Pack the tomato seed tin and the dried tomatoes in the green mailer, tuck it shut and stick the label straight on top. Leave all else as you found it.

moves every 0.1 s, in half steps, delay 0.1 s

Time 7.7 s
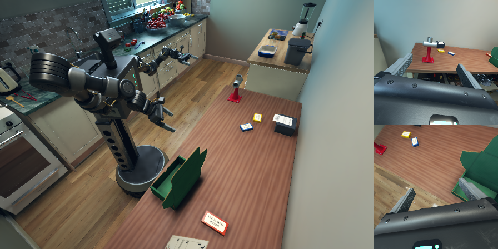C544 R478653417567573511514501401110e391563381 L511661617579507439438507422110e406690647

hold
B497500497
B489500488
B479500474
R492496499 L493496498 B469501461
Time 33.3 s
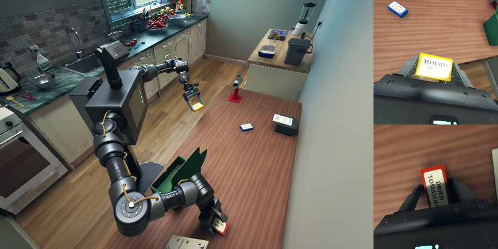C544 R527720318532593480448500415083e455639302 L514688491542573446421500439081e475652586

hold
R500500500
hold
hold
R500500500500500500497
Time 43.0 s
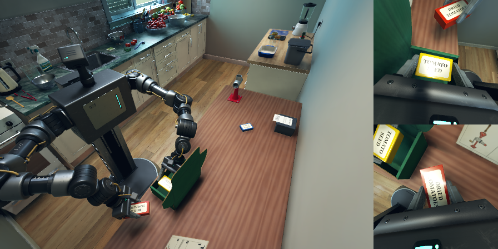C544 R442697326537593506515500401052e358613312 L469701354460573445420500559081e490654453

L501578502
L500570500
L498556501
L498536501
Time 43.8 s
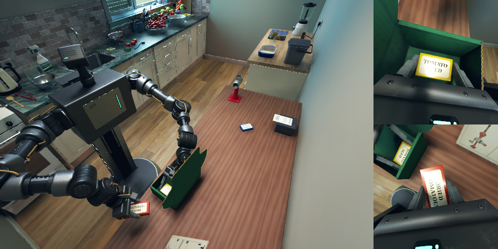C544 R442696326537593506515500401052e358613312 L469719354460573445420500559081e487662453

hold
L500498500500500500513
hold
hold
L500500503
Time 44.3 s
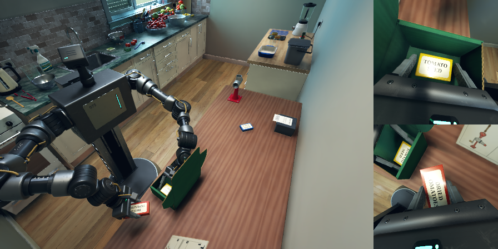C544 R442697326537593506515500401052e358613312 L469719354460573445420500559094e487662453

L500496503
L501490502
L500470500
L500448500
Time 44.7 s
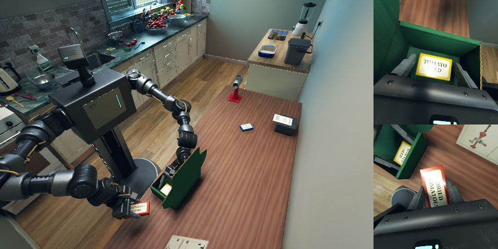C544 R442697326537593506515500401052e358613312 L469717354460573445420500559094e488661453

R506498508 L504424505
R516498518 L510408513
R529498533 L520408530
R544498549 L538420551503500498500
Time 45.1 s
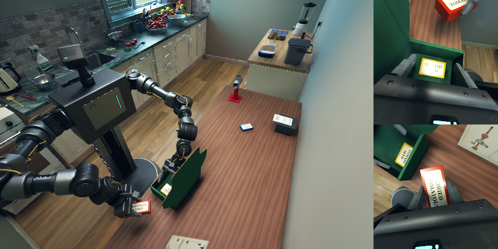C544 R445697329537593506515500401052e361613313 L471700356460573445419501559094e492652456

R554498562 L555442574506502498500
R560498567 L568458592506502495500
R560500567 L575474604506500495500e543464585
R560498567 L577480607506500495500e538462591
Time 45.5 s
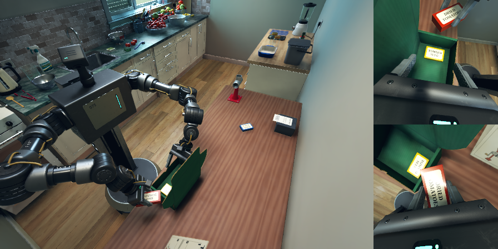C544 R456697342537593506515500401052e375613318 L483691373462577448420501559094e499645469

R560498570 L578480609508500497500e532452591
R561498569 L578480609509500496500e528450584
R560498567 L581478606508500494500e519442583
R560498567 L581480602508502494500e512448570
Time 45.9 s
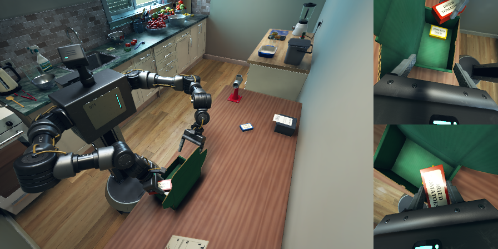C544 R468696355537593506515500401052e389613327 L499687395465580452419501559094e505635487

R560498567 L582478584508502494500e503442545
R560498567 L582478554506500495500e494436509
R559500563 L585480514506500495500e485432459
R555500557 L578484474508500494500e472444406
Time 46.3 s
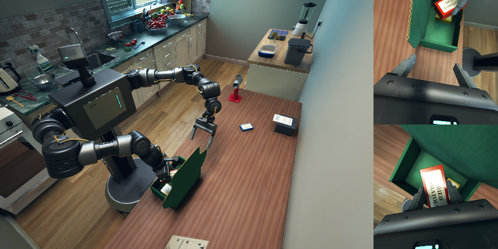C544 R480696369537593506515500401052e402614339 L516683407467583455420500560094e504623490

R545500544 L563486454e466456391
R530498530 L538490454505500496500
R515498516 L519494468
R506496508
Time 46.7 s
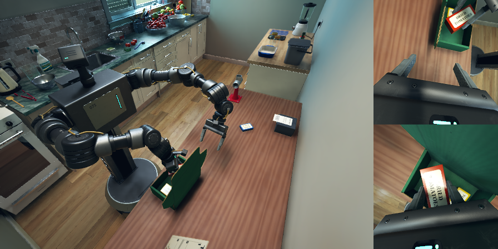C544 R487697376537593506515500401052e408614346 L525681399469585458420500560094e498617472

R500498503499500498500
R500498500
L500502500
hold
